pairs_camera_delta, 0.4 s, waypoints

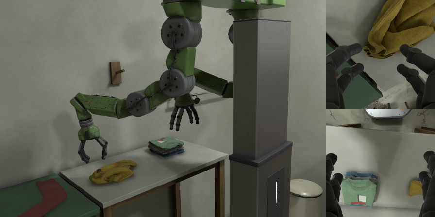R 104 76 1448, 4 98 19, -70 17 -70, 126, tips 18 -74 147, 18 74 147, -18 74 147, -18 -74 147. L -303 217 1353, 19 96 22, 97 -21 7, 56, tips 19 36 147, 18 -36 147, -18 -36 146, -18 36 147. Base. Camera 579, -4 -98 -20

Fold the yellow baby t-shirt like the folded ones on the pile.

R: position x=+0 y=+0 z=+0 rotation rx=+0.0 ry=+0.0 rz=+0.1 | L: position x=+19 y=-14 z=+26 rotation rx=+1.7 ry=+24.4 rz=+8.4 grip=+1 thumb thumb_x=+0 thumb_y=+0 thumb_z=+0 index index_x=+0 index_y=+0 index_z=+0 middle middle_x=+0 middle_y=+0 middle_z=+0 ring ring_x=+0 ring_y=+1 ring_z=+0
